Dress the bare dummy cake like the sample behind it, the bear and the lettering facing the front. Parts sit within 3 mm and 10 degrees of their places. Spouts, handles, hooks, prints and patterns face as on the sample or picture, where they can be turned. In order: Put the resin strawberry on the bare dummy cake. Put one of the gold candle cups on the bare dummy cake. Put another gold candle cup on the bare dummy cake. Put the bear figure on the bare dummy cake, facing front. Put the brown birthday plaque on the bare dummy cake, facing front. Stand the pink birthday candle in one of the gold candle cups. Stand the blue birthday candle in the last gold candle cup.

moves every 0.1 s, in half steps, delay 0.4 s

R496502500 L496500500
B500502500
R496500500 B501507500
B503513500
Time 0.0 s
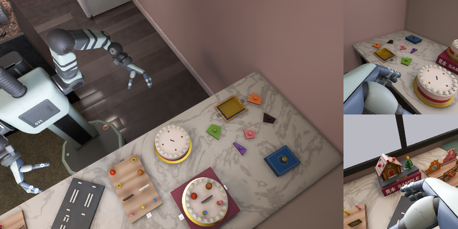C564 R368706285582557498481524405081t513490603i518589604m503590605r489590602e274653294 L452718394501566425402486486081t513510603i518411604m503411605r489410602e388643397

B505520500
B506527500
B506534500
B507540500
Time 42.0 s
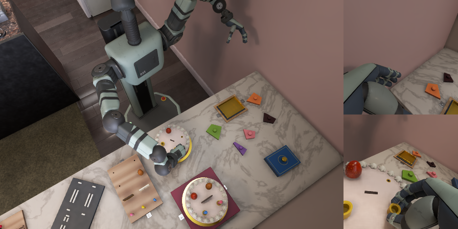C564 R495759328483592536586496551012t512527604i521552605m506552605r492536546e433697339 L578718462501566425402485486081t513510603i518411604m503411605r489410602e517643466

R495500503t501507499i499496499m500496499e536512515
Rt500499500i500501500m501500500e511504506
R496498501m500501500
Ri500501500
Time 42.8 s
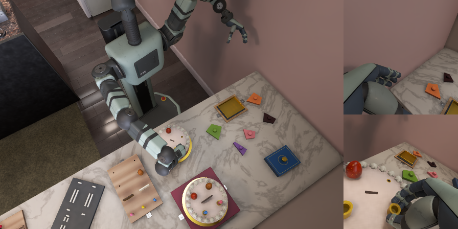C564 R495759328483592536585496552015t512526604i521553605m506553606r492536546e445701343 L578718462501566425402485486081t513510603i518411604m503411605r489410602e517643466

R488464488502504500500t500491500m500509500r500499505e475472491
R471464472504508501500r500500505e469474490
R449470456504510503500r500499504
R433480445504512503500m499500500r500499504
R424488439504512503500
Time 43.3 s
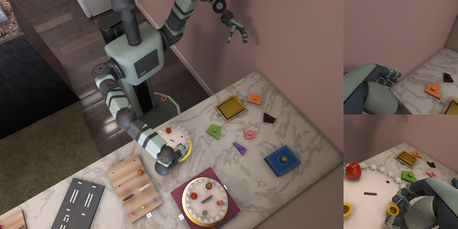C564 R495757328482592536585496552026t512521604i521558605m506559605r492536548e444699343 L578718462501566425402485486081t513510603i518411604m503411605r489410602e517643466

R420496436503512505500r500499502
R420502438503512505500e482524488
R419506442505512505500e482536486
R419512444505512505500e482550486
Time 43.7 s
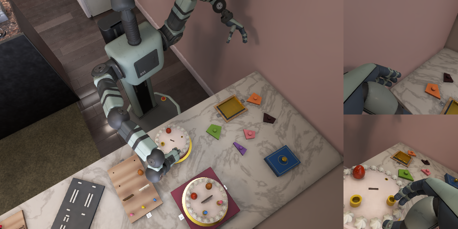C564 R486751319483590539589496546036t512515604i520563605m506564605r492535553e436695341 L578718462501566425402485486081t513510603i518411604m503411605r489410602e517643466

R416520448503512505500e481562484
R424536463503512505500e468550484
R432554483503512505500e452524485
R454564508502508502500e455504489
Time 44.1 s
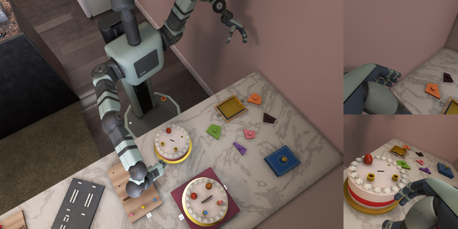C564 R470751305484589544593498538037t512515604i520563605m505564605r492534555e431698338 L578718462501566425402485486081t513510603i518411604m503411605r489410602e517643466

R476566528500504500500e463496493
R490552531
R495536526
R497520516
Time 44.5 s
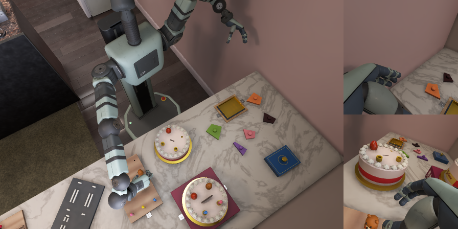C564 R454758296485587548596501529037t512515604i520563605m505564605r492534556e424707335 L578718462501566425402485486081t513510603i518411604m503411605r489410602e517643466

hold
hold
hold
R501502504t501502500i500497500m500497500
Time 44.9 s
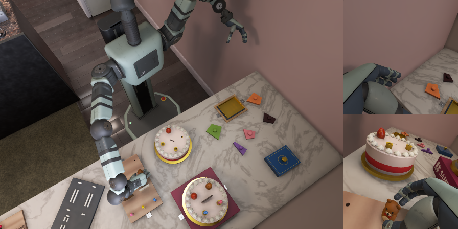C564 R450770301486587548596501527037t512515604i520563605m505564605r492534556e417706334 L578718462501566425402485486081t513510603i518411604m503411605r489410602e517643466

R501504506t501505500i500495500m500495500
Ri500495500m500495500
Ri500495500m500495500
Rt500503500i500495500m500495500
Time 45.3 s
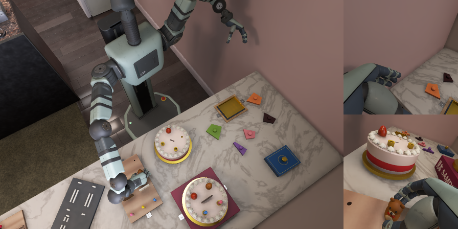C564 R450771302486587548596501527037t512515604i520563605m505564605r492534556e416706334 L578718462501566425402485486081t513510603i518411604m503411605r489410602e517643466

Rt500503500i500495500m500495500
Rt500503500i500495500m500495500
R500498502t500499500i500499500m500497500
R500492502t500508499i499496499m500497499r500500499
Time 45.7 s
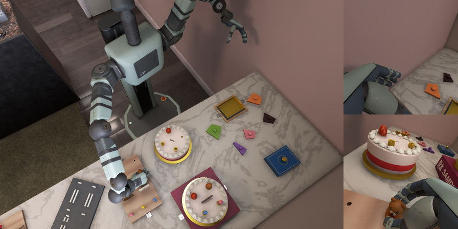C564 R450772302486587548596501527026t513519604i520558605m505558605r492534556e416706334 L578718462501566425402485486081t513510603i518411604m503411605r489410602e517643466

R499484504t501517496i498493498m500494497r500500498
R499470504t502524492i498490496m500491495r500500497
R499462504500502500500m500490495
R499458504500516500500t502522492i499487496m500488495r500500498
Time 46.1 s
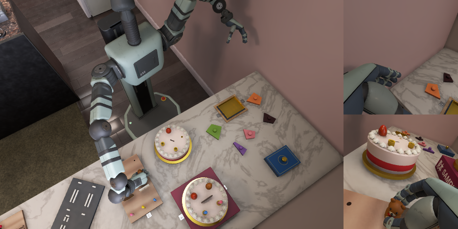C564 R450771302486587548596501527023t513519605i520554606m505555606r492534555e416706334 L578718462501566425402485486081t513510603i518411604m503411605r489410602e517643466

R501462506500530500500t502521493r500500498e457476502
R508462514500538500500r500500498e438486503
R515462519500538500500r500500498e420500503
R520464524500538502500
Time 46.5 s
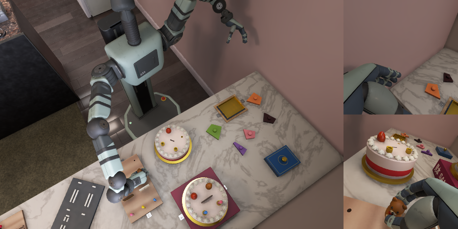C564 R451765302487587548597501526019t513523604i520554605m505555605r492534553e415702334 L578718462501566425402485486081t513510603i518411604m503411605r489410602e517643466

R525466527500538502500t502522492i497489496r500500498
R529468528498538500500
R533472529498538500500
R535476531498540500500m499489496r500501499
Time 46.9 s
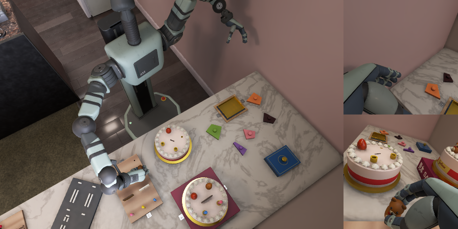C564 R453758305499587550600501499019t513522604i521553605m506554605r492534550e401699335 L578718462501566425402485486081t513510603i518411604m503411605r489410602e517643466

R535480531498540500500
R534482533500540498500
R536484535500540498500
R536486535500538500500t502522493i498488496r500501499
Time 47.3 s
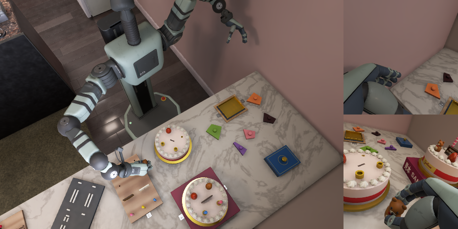C564 R460752311512587548596503472019t513522604i520553605m505554605r492534549e383704338 L578718462501566425402485486081t513510603i518411604m503411605r489410602e517643466

R536488535500538500500
R536488535500538500500
R536490535500540500500
R536492535498538500500
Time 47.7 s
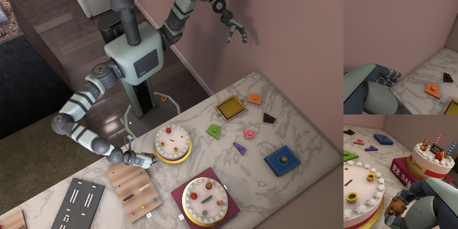C564 R468749317525587541584502445019t513522604i520553605m505554605r492535548e374707342 L578718462501566425402485486081t513510603i518411604m503411605r489410602e517643466

R536492535498538500500
R536494535500538500500
R538494536500540500500e574482475
R538496536500540502500e588472476
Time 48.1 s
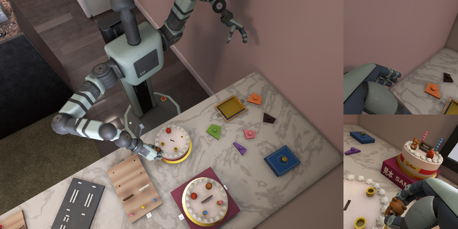C564 R476747324535588533565502424019t513522604i520553605m505554605r492536547e375706342 L578718462501566425402485486081t513510603i518411604m503411605r489410602e517643466

R540496536500538500500e598446486
R540494536500538500500e608428498
R538496538500540500500e620418512
R538498538500540500500e625418528
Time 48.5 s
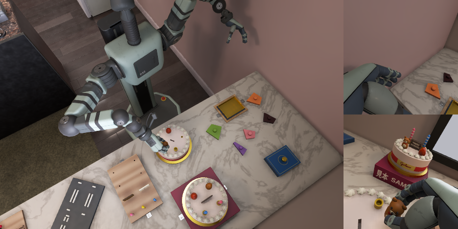C564 R484746331543588521541502409019t513522604i520553605m505554605r492536547e385702338 L578718462501566425402485486081t513510603i518411604m503411605r489410602e517643466

R538498536500540500500e628420545
R536500533500540500500t501522492r500501499e621428560
R533504533500540500500e615438571
R527508528500538500500e602452576
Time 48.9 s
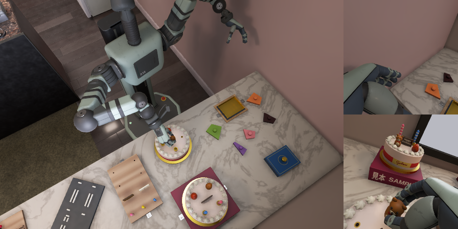C564 R492746338546589508514502401019t513522604i520553605m505554605r492536547e407689337 L578718462501566425402485486081t513510603i518411604m503411605r489410602e517643465

R520510522500536500500e586466573
R510516514500532500500e566482559
R501520506500524498500e545492541
R498514502500512498500
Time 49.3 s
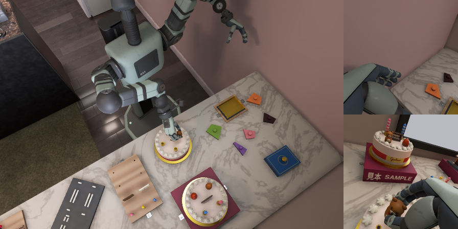C564 R500747344545589494485501401019t513522604i520553605m505554605r492536546e433673349 L578718462501566425402485486081t513510603i518411604m503411605r489410602e517643466

hold
hold
hold
R498500502
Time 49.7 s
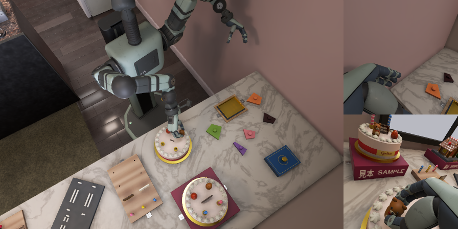C564 R502750346543589484465501406019t513522604i520553605m505554605r492537546e447668361 L578718462501566425402485486081t513510603i518411604m503411605r489410602e517643466

hold
R496502499
R494502499t500522493
hold
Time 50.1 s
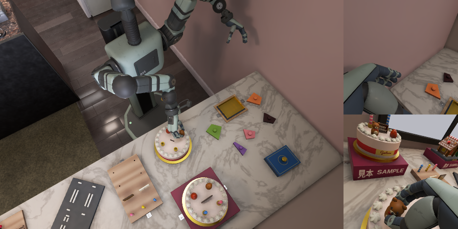C564 R502751346544589484465501407019t513522604i520553605m505554605r492537546e448668362 L578718462501566425402485486081t513510603i518411604m503411605r489410602e517643466

hold
hold
R498500500500498502500
R500504498499494504500e501496504
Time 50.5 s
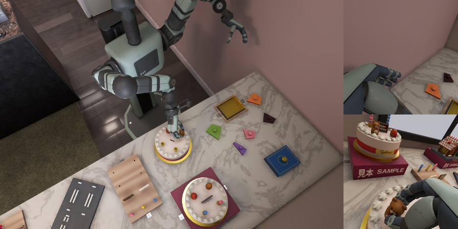C564 R502751346544589485465501406019t513522604i520553605m505554605r492537546e448668362 L578718462501566425402485486081t513510603i518411604m503411605r489410602e517643466

R500506498501492504500e499494506
R500506498501490504500e499492508
R498506498499492504500
R498508500500496502500e504496509
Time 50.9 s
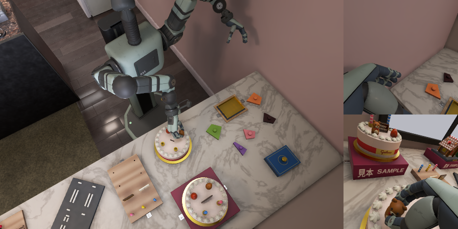C564 R502751346543589485466501406019t512522604i520553605m505554605r492537546e448668362 L578718462501566425402485486081t513510603i518411604m503411605r489410602e517643466

R498510502e506496511
R498508502e506496509
R498508502e508496510
R498510502e508496510
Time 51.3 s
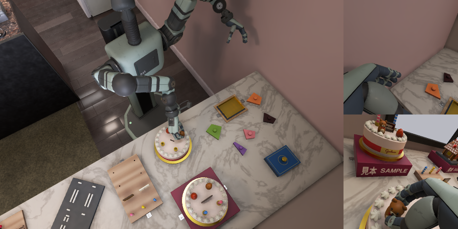C564 R502753345541590488471500404019t512522604i520553605m505554605r492537546e448667363 L578718462501566425402485486081t513510603i518411604m503411605r489410602e517643466

R498512500e508498510
R498514500e508500510
R498512502e509502508
R498512502e507504503
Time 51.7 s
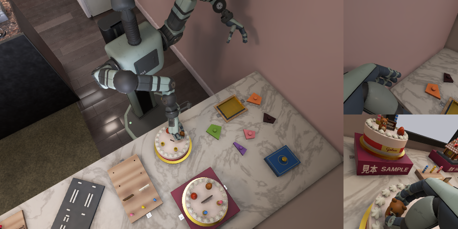C564 R502755346541590488471500404019t512522604i520553605m505554605r492537546e449666366 L578718462501566425402485486081t513510603i518411604m503411605r489410602e517643466

R498512500
R498514500t502523492
R498514502
R498516502
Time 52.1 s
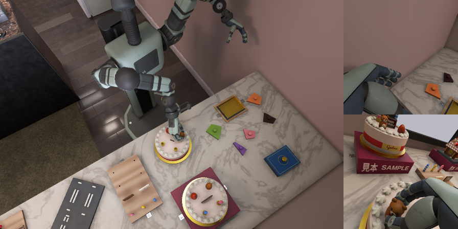C564 R502757345541590488471500404019t512522604i520553605m505554605r492537546e451665368 L578718462501566425402485486081t513510603i518411604m503411605r489410602e517643465

R500518502
R498500500500500500500
R500500500502500500500
R500502500
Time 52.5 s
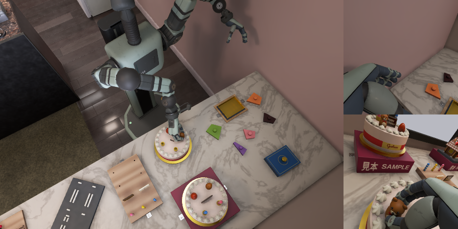C564 R502758345541590487471499404019t513522604i520553605m505554605r492537546e452666368 L578718462501566425402485486081t513510603i518411604m503411605r489410602e517643465

hold
hold
hold
R498500502t502518495i499490497m500491496
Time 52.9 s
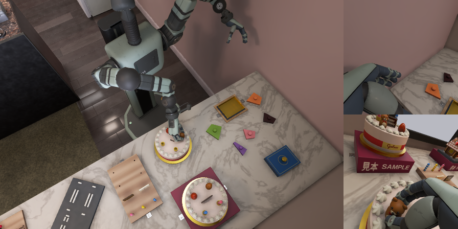C564 R502758345541590488471500404019t512522604i520553605m505554605r492537546e452666368 L578718462501566425402485486081t513510603i518411604m503411605r489410602e517643465

Rt501507499i500496499m500496499
Rt500499500i500501500m500501500
hold
Ri499501500m500501500
R498496500t499500500i499501500m500501500
R496484501t500498500i500502500m500503500
R494466501t500494500i500508500m500507500r500499502
R489442502500498500500t500495500r500499504
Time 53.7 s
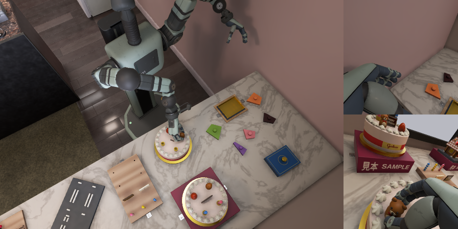C564 R502758346541590488471500404023t513520604i520555606m505556605r492537546e451666368 L578718462501566425402485486081t513510603i518411604m503411605r489410602e517643465

R482430501t500498500i500505500m500504500r500499505
R462442476500492498500i500501500r500499505
R441464448500484498500r500499504
R427486425502478498500t500501500r500499504
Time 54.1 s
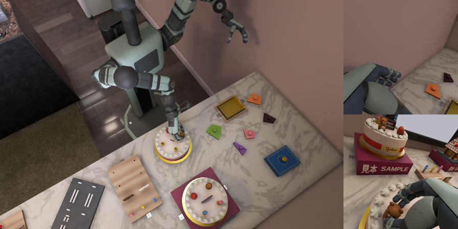C564 R502754346541590488471500404030t513517604i520560606m505560606r492536547e449663369 L578718462501566425402485486081t513510603i518411604m503411605r489410602e517643466

R420498418500476498500e363522425
R418504417501476496500
R418506419501476496500
R418504417500476498500
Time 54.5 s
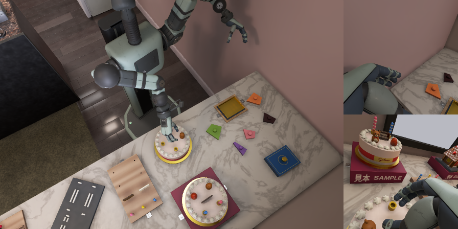C564 R493743339543590492480500402034t513516604i520563606m505562606r492535553e434656365 L578718462501566425402485486081t513510603i518411604m503411605r489410602e517643466

R420504418498476498500
R420508418498474498500
R422510416500474498500
R422510416500474498500
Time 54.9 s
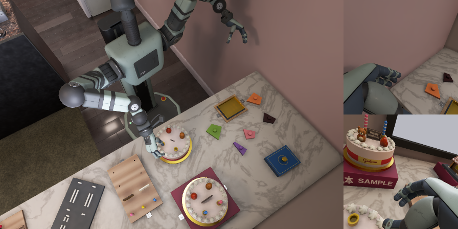C564 R477744321546589500497502400033t513517604i520562606m505562606r492534555e403663351 L578718462501566425402485486081t513510603i518411604m503411605r489410602e517643466

R424510418500474498500
R422512418498474498500
R422514416498476498500
R424516416498476498500
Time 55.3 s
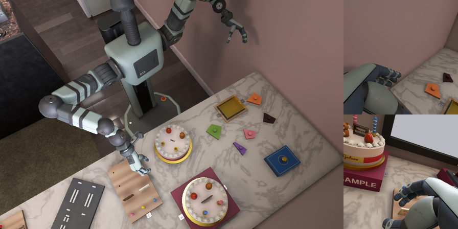C564 R460745303547588509516502401033t513517604i520562606m505562606r492534555e374681349 L578718462501566425402485486081t513510603i518411604m503411605r489410602e517643466

R426522419500476498500
R433536422500476498500
R446548431498476498500
R482564466498482498500
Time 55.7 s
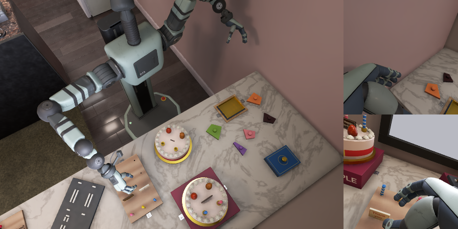C564 R444748285546587518533501406033t513517604i520562606m505562606r492534555e365692350 L578718462501566425402485486081t513510603i518411604m503411605r489410602e517643465

R516572501500490498500
R529560518
R523538517498500500500
R512518510
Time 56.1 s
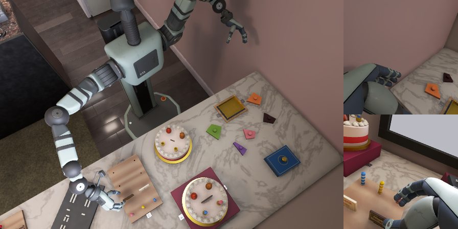C564 R431757269544586526550501413033t513517604i520562606m505563606r492534555e373695344 L578718462501566425402485486081t513510603i518411604m503411605r489410602e517643465

hold
hold
hold
hold
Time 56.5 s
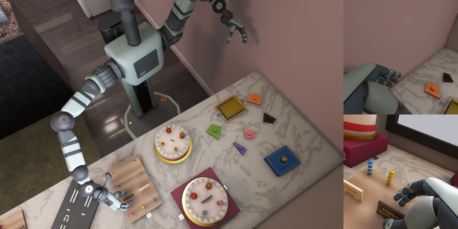C564 R436768272544586528553501415033t513517604i520562606m505563606r492534555e377700341 L578718462501566425402485486081t513510603i518411604m503411605r489410602e517643466

hold
R501494504
R503494505
R501496504
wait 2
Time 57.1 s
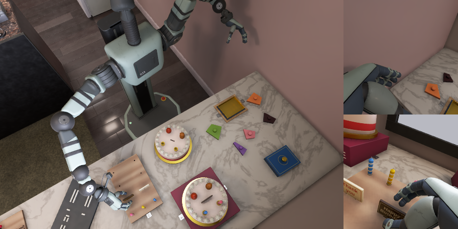C564 R437769272544586527552501415033t513517604i520562606m505563606r492534555e377700341 L578718462501566425402485486081t513510603i518411604m503411605r489410602e517643466

R500502502t500503500i500495500m501496500
R499506504t500505500i500493500m501494500
hold
R500500502t500504500i500493500m500494500
Rt500504500i500493500m500494500
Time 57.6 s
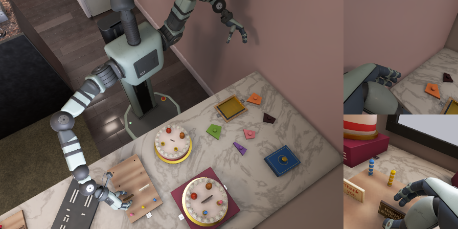C564 R437768272544586527552500415033t513517604i520562606m505562606r492534555e377700341 L578718462501566425402485486081t513510603i518411604m503411605r489410602e517643465

Rt500504500i500493500m500494500
Rt500504500i500493499m500494499
Rt500504500i500493499m500494499
Rt500504500i500494500m500494500
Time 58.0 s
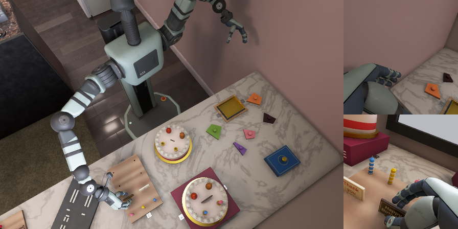C564 R437770272544586527552501415021t513522604i520554606m506555606r492534555e377701341 L578718462501566425402485486081t513510603i518411604m503411605r489410602e517643465

Rt500505500i500495500m500495500
Rt500505500m500495500
Rt500505500
Rt500505499i499496499m499498499
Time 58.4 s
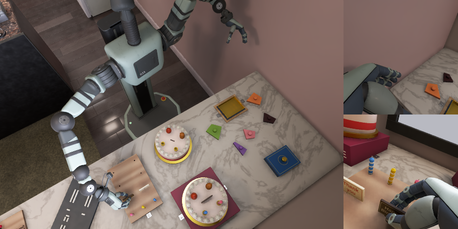C564 R437770272544586527552501415008t513526605i520546605m506548605r492534555e377701341 L578718462501566425402485486081t513510603i518411604m503411605r489410602e517643466

Rt501512495i498493497m499495497r500500498
R499492504t502519492i497489496m499492495
R499484504t502519491r500500498
R499470504t502520492i496489495m499491495r500500498
R501458506500502500500r500500498
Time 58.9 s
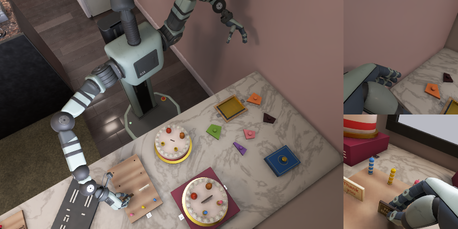C564 R437769272544586527552501415002t513529605i521543606m506544606r492534555e377701341 L578718462501566425402485486081t513510603i518411604m503411605r489410602e517643466

R511438518500512500500r500500498e472480519
R524428535500524500500t503520492r500500498e458478529
R542430559500530500500e455482532
R555442576500532502500r500500498e464488528
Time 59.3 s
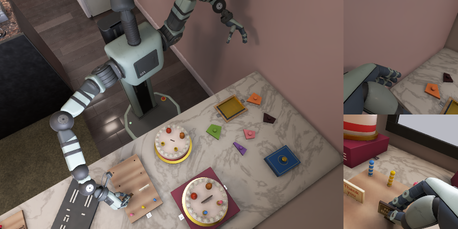C564 R437767272544586527552501415000t513530604i521541605m506543605r492534553e376699342 L578718462501566425402485486081t513510603i518411604m503411605r489410602e517643466

R563454585500532502500e478490518
R567462588500532502500
R566472590500532500500t504520492r500501498
R568476592498532500500
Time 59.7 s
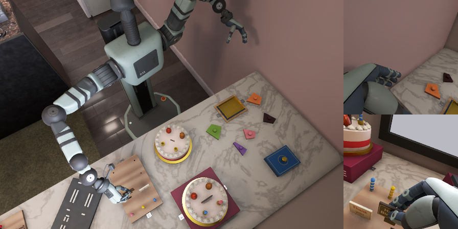C564 R441753278548586520539500408000t512530604i520541605m505543605r492534550e368695347 L578718462501566425402485486081t513510603i518411604m503411605r489410602e517643466

R568480592498532500500
R570486593500532500500
R570488593500532500500r500501499
R570492593500532500500
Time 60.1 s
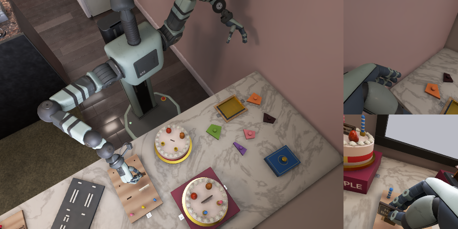C564 R455746296550586508516500401000t512530604i520541605m505543605r492534549e367690350 L578718462501566425402485486081t513510603i518411604m503411605r489410602e517643465

R570494591500534500500
R568498590502534498500e680444558
R566500590500534498500e668466570
R560506581500532500500e650478587
